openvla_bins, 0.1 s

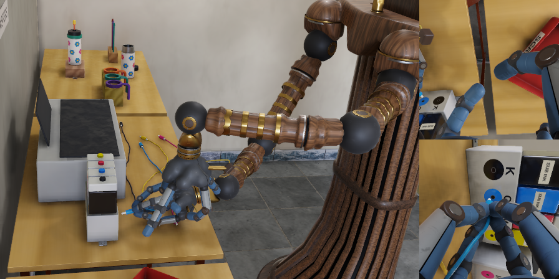R -218 214 1680, -96 23 -13, -26 -92 30, 2, tips 0 -11 179, 11 -1 180, 0 11 180, -11 1 179. L -69 202 1464, -9 91 41, 79 31 -52, 26, tips 0 23 163, 146 0 157, 0 -22 163, -144 0 160. Base. Camera 959, 9 -91 -41

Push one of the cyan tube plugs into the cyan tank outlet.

126 128 129 128 128 128 0 128 128 128 128 128 128 128 128 128 128 128 128 128 128 128 128 128 128 33 128 128 128 128 128 128 128 128 128 128 128 128 128 128 128
